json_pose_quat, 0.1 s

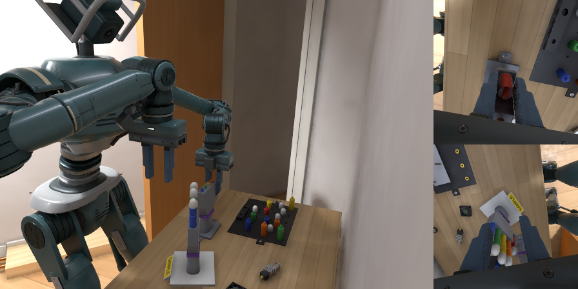R 360 -179 301, 0 0 -100, -100 -1 0, 35. L 350 154 122, 1 0 -100, 100 2 1, 21. Base. Camera 721 -747 596, -36 88 -32, 92 38 3
{"right": {"position": [0.360, -0.179, 0.301], "rotation": [0.001, 0.710, -0.704, 0.000], "gripper": 0.035}, "left": {"position": [0.350, 0.154, 0.122], "rotation": [0.002, 0.701, 0.713, 0.002], "gripper": 0.021}, "base": [0.000, 0.000, 0.000]}

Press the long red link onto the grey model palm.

{"left": {"position": [0.350, 0.154, 0.123], "rotation": [0.001, 0.702, 0.712, 0.001], "gripper": 0.032}}
